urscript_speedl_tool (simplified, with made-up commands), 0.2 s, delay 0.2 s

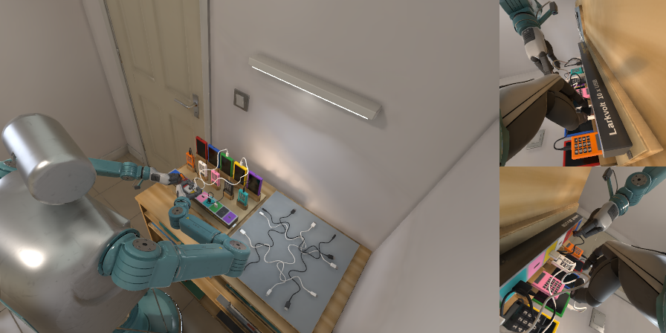R -155 911 758, 61 23 76, -78 0 63, 11, tips 18 29 106, 18 66 108, 6 43 74. L -263 978 855, 62 47 63, -78 23 59, 0, tips 5 -39 121, 16 -59 126, 7 -45 63. Base. Camera 1843, 6 71 70, 100 -9 0

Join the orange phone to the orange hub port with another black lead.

right: speedl(in_tool([0.000, 0.000, 0.000, 0.00, 0.00, 0.00]), a=5)
right: rq_move(226)
right: set_thumb([0.000, 0.000, 0.000])
right: set_index([0.000, 0.000, 0.000])
right: set_middle([0.000, 0.000, 0.000])
left: speedl(in_tool([-0.013, 0.012, -0.005, 0.00, 0.00, 0.00]), a=5)
left: rq_move(255)
left: set_thumb([-0.004, 0.056, 0.041])
left: set_index([-0.015, -0.055, 0.045])
left: set_middle([0.000, 0.000, 0.000])
set_base([0.000, 0.000, 0.00])
